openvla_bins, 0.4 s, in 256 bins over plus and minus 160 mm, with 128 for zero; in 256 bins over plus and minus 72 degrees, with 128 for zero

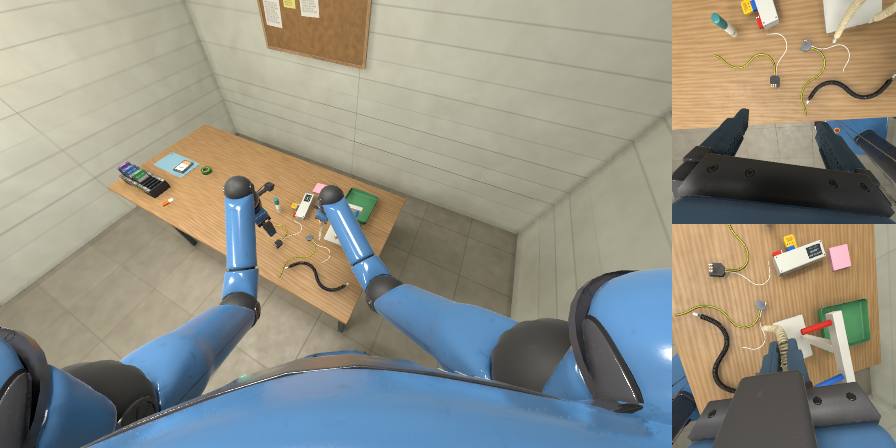R -45 -33 900, -14 22 97, 47 -85 26, 13. L -265 -2 818, 0 42 91, 71 64 -30, 94. Camera 1746, 0 -57 -82

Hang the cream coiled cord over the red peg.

130 123 131 129 126 122 3 128 128 128 128 128 128 255
